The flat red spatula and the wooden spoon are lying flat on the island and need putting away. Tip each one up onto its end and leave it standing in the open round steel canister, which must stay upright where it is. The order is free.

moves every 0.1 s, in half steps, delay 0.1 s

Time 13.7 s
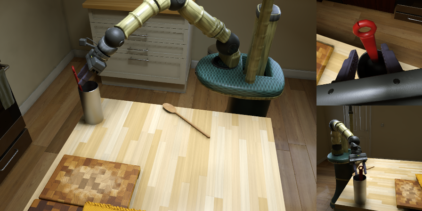C539 R414662499433571479469499595045e513599558

R529478507
R545472511493504497497
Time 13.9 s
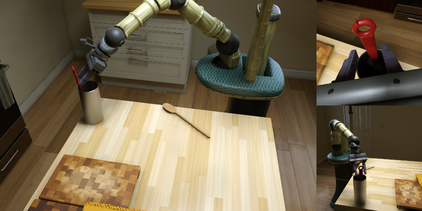C539 R415662499433571479469499595045e514598558

R556482509482512488500
R564496506476516482500
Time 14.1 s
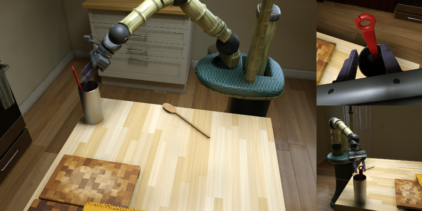C539 R420659500433571478470502595042e518594560

R569510502473516482500e537464516
R576520503474516479496e536468515
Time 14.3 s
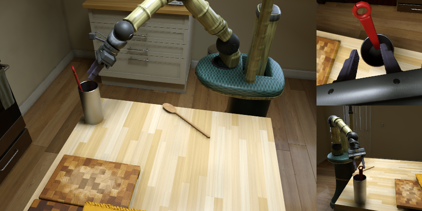C539 R427658501436573475476512596042e521590563

R579526500475516476500
R578534501475516476500
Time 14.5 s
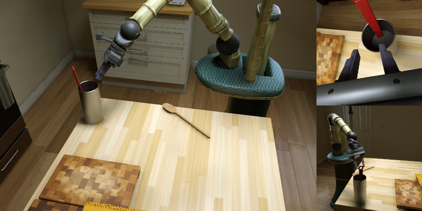C539 R435660501440575471484523596038e526586564

R581538499473514474500
R584540500477512472497e508490538
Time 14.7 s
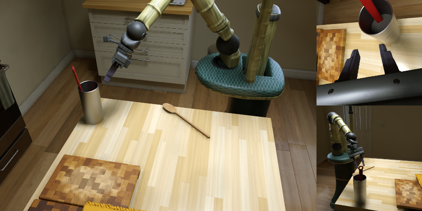C539 R443664501445577468492534594038e529583566

R587542500478512471500e500494540
R585544501478510471500e494498542
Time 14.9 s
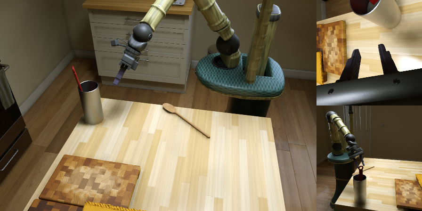C539 R453668501451579463501543590035e530582570

R587546500480510470500e490504543
R586546503483510468500e483510543
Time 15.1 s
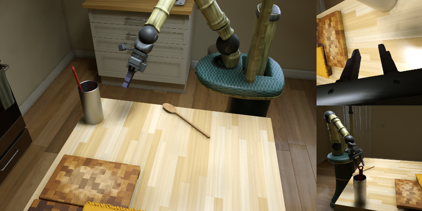C539 R462673501458581458510550586035e530581574

R586546503485508467500e478514543
R583544503485508467500e473518542
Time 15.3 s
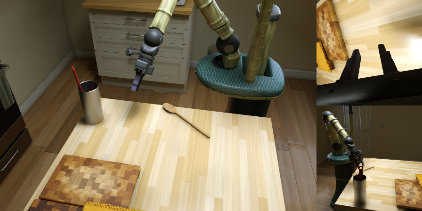C539 R472678502466582454519554582035e529582578

R583544503487508466500
R580542505488508464500
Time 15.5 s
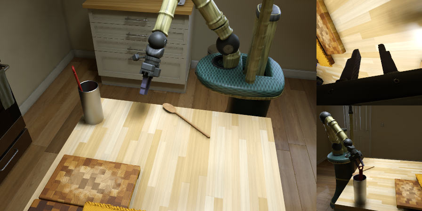C539 R481683502475583451529555578035e526584582

R575540505492508462500
R571538506495508463500
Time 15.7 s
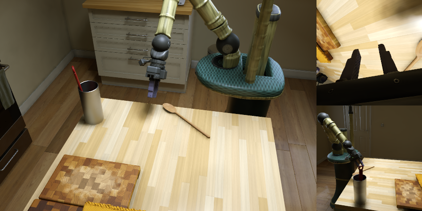C539 R490688502484584448539554575035e523586586

R567536506497508463500e455546537
R562534507497508463500
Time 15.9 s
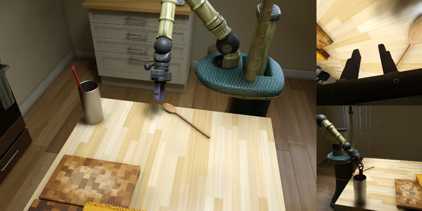C539 R498693503494584446549550572035e519590590

R556534509500508464500
R550534507503510465500e454556525
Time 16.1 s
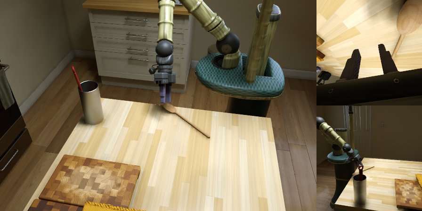C539 R505696504504584445557543570035e514596594

R545534506505510463500e455560523
R536534507506510465500e459558515
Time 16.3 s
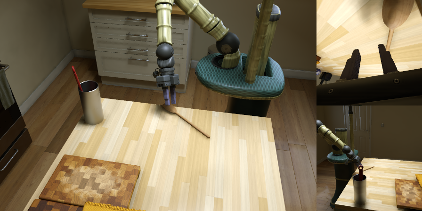C539 R511700504513583446565534568035e509601596

R528534506508510468500e461560514
R519534504508508476500e467554508
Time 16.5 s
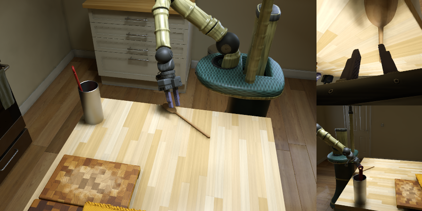C539 R515704505522582447572523566035e505608598

R512538504506504484500
R507536503503502493500
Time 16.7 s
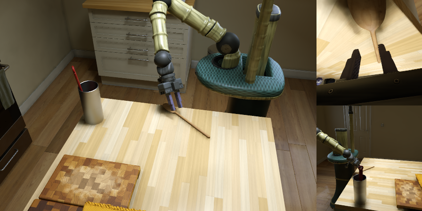C539 R517708506529581448576514564035e501614599

R503530501
R500520500
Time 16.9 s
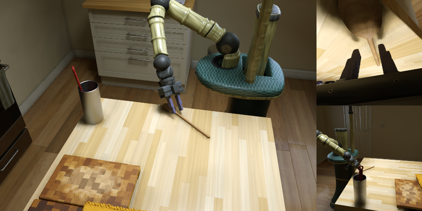C539 R518712506531580449577511563035e499617598

R502508499500500500500
hold
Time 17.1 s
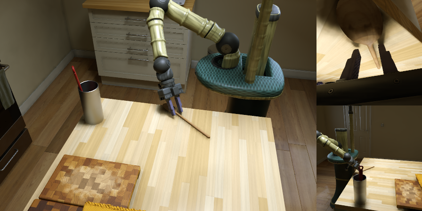C539 R518715506531580449577511563035e498618598

hold
hold
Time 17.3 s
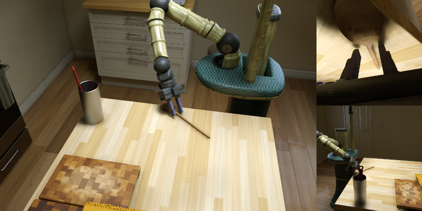C539 R518715506531580449577511563035e498619598

hold
hold
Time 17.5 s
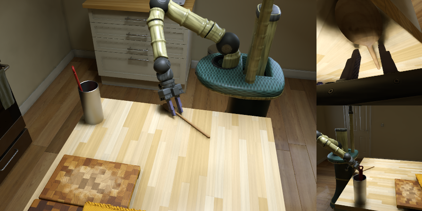C539 R518715506531580449577511563035e498619597

R499500498
hold
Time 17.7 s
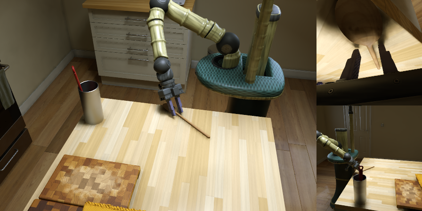C539 R518715506531580449577511563035e498619597

hold
hold
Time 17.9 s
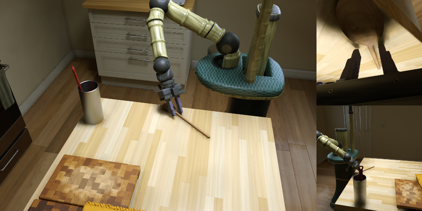C539 R518715506531580449577511563035e498619597

R505498504500500500487
R506498506500500500465
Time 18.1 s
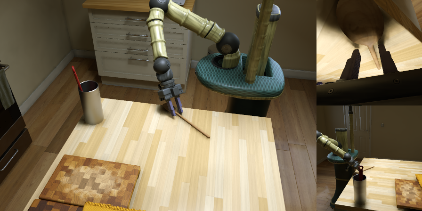C539 R518715506531580449577511563035e498619597

R505498504
hold
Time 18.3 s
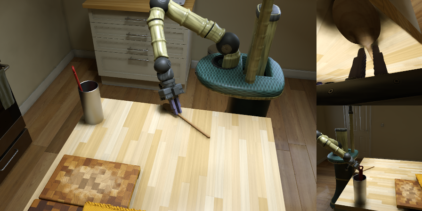C539 R518715506531580449577511563010e498618598

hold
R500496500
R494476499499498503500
